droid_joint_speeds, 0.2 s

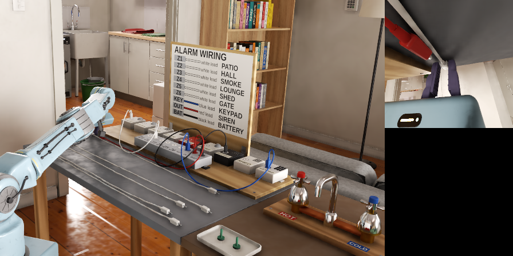R joints 6 77 62 26 -62 80 -67, 832 141 795, 27 42 -87, -85 53 -1, 17. Torso joints 356. Base. Camera -759 -726 1344, 93 25 -28, 27 -96 4

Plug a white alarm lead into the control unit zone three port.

[0.02, -0.01, 0.01, 0.04, 0.01, -0.03, 0.02, 1.00, 0.000, 0.000, 0.000, 0.00]
